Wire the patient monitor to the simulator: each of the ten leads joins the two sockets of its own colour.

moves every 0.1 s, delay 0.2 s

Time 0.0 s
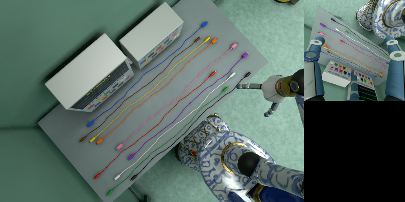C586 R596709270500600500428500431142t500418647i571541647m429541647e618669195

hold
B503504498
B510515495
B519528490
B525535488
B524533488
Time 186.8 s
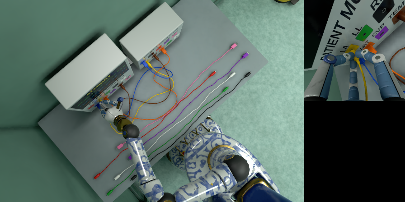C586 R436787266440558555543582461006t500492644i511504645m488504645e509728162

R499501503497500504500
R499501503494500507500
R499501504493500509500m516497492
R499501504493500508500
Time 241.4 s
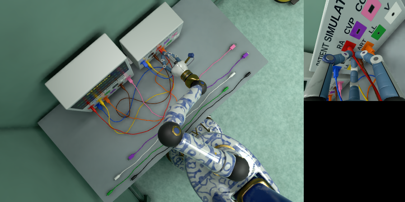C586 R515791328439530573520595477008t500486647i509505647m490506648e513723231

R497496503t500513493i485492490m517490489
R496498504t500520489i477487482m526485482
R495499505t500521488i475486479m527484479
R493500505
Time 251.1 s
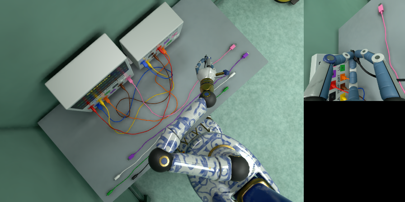C586 R562780317511556582493583444007t500490645i512502645m487503645e504727206

R463500496501480501500e499507498
R464500496501480501500e498506499
R464500496501480500500e499505501
R464500496501480501500i487497493e500503504
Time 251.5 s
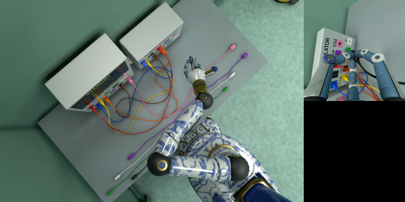C586 R545779316488555583508583446007t500490645i512502645m487503644e503730202

R464500496501480501500e500502505
R464500496501480501500e500501506
R464501497500480501500i487498494e500500508
R463502498500480501500e501501511
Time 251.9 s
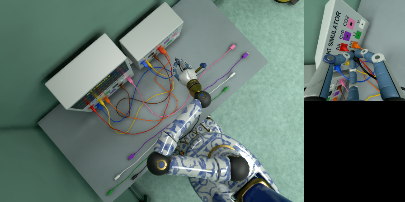C586 R529779315465554577523584451007t500490645i512502645m487503644e502731202

R463505500501481500500e501505512
R468513506501486500500i487497493e500510513
R475520511500492501500e500514514
R484519512e500513511
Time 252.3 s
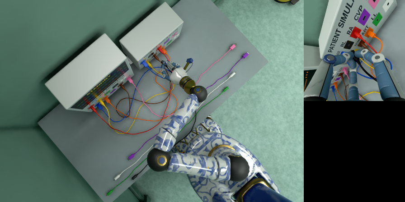C586 R512781314446553565535585460007t500490645i512502645m487503644e502732205

R491514509i487498493e500511507
R496507505e500505503
Rm512498494
R501500500i488498494
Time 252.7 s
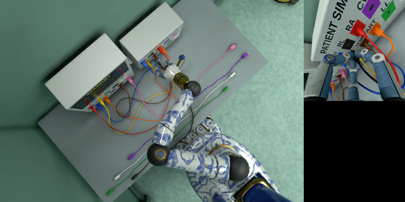C586 R506788318442553562536585461007t500490645i512502645m487503644e502738210

hold
hold
hold
R498500501500500499500t500502499i483495490m516495491
R496500503499501498500t500503499m517495490
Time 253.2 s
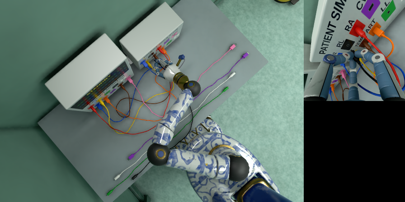C586 R506788318442553562536585461007t500490645i512502645m487503644e502738210

R496499504i482495489
R496499504
R496499505t500502499i483495490
R496500505
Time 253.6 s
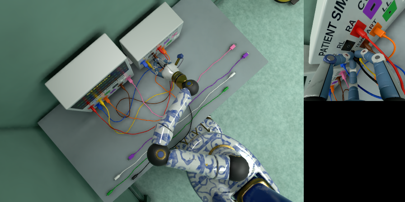C586 R504788320444554562537584460006t500491645i511502644m488503644e502737210

R497500504
R496500504
R496499504
R497499504
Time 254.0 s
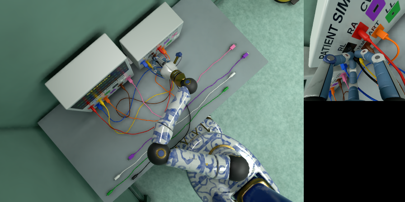C586 R503788322444554562537584460006t500491645i511502644m488503644e503737211

R497499504
R497499503i483496490e500504502
R496499504
R496500504m517496491
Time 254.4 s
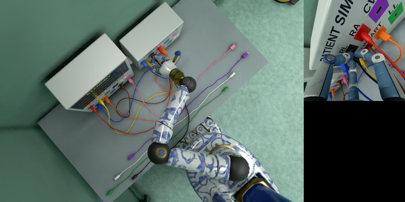C586 R502788323444554562537584460006t500491644i511502644m488503644e503737211

hold
hold
hold
hold
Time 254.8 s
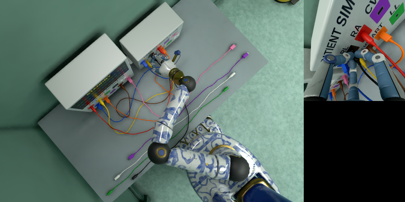C586 R501787323444554562537584460006t500491644i511503644m488503644e503738212

R498501503498500502500
R498501503495500505500
R499501504493500508500
R499501503492500509500
R498501503
